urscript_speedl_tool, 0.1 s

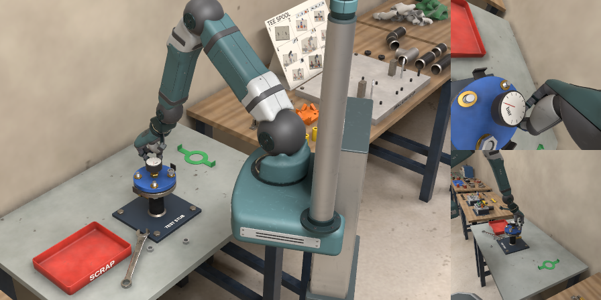R -215 1163 1699, 23 96 19, -92 15 38, 5, tips 16 32 124, 15 61 125, 7 44 63. Base. Camera 1333, 0 55 83, 100 0 0

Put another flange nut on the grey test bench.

speedl(in_tool([-0.008, -0.002, -0.023, 0.00, 0.00, 0.00]), a=5)
rq_move(255)
set_thumb([0.000, 0.000, 0.000])
set_index([0.000, 0.000, 0.000])
set_middle([0.000, 0.000, 0.000])
set_base([0.000, 0.000, 0.00])
